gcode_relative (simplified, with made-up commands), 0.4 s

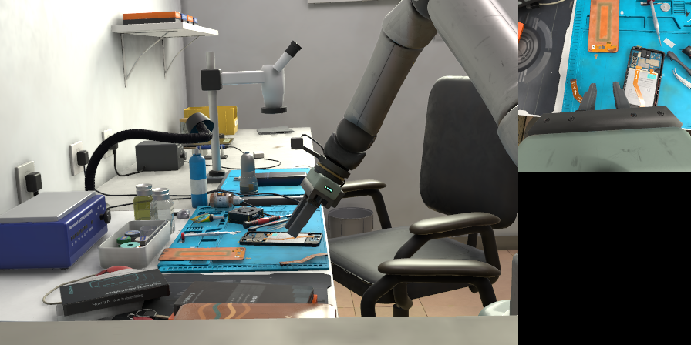R 374 -498 853, 57 8 -82, 15 -99 0, 30. Camera 344 693 1195, 8 -98 -19, -100 -7 -4

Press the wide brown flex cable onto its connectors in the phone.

G91 G1 X-9.2 Y56.2 Z-4.4 A0.0 B-0.5 C9.1 S30.0
